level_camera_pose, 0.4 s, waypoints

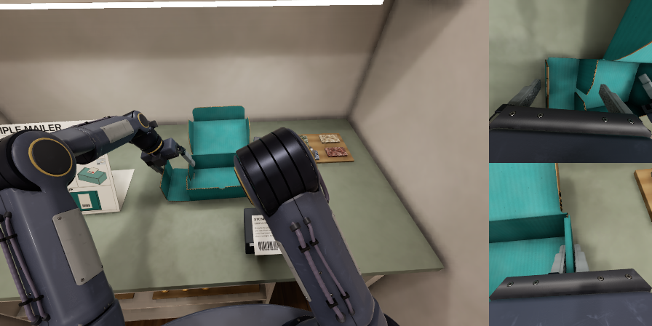R 29 611 560, -6 73 68, 100 1 9, 13. L -239 579 536, 33 93 15, 94 -35 7, 108. Base. Head -4 46. Camera 1505, 0 72 69, 100 0 0
R507653390494573568600501509013 L440645384533593515594465507108 B500500500 E500500

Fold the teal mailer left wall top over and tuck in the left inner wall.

R508657390494571570600501508013 L441647384533593515594465507108
